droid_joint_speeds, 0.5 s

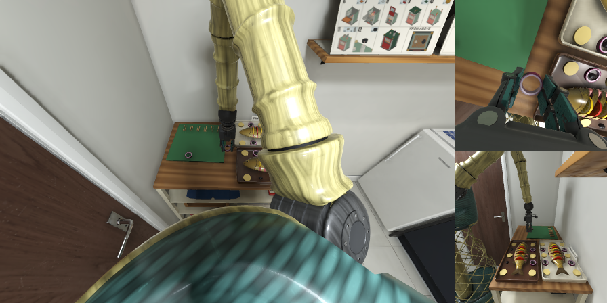R joints 134 13 -18 123 26 -10 -7, 558 -428 121, 1 0 -100, -65 -76 -1, 40. Torso joints 827. Base. Head -40 50. Camera 109 -50 790, 49 -41 -77, -65 -76 0

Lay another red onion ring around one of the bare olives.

[0.20, 0.37, -0.28, 0.30, -0.22, 0.28, -0.24, 0.66, 0.000, 0.000, 0.000, 0.000, 0.00, 0.00]
